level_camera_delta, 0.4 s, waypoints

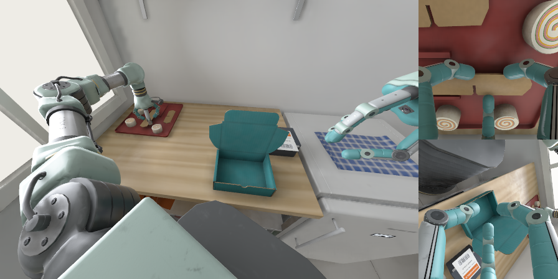R 239 179 178, -71 70 -8, -45 -36 82, 29, tips 0 -23 147, 20 11 147, -20 11 147. L -320 452 615, 0 100 0, 39 0 -92, 47, tips 0 31 133, 26 -13 132, -30 -17 133. Base. Head 36 44. Camera 1331, 0 70 72, 100 0 0

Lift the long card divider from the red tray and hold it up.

R500500500500500500501t500499500i500500500m500500500 L505470489500500500485t500498500i497498499m508504498 B500500500 E500500
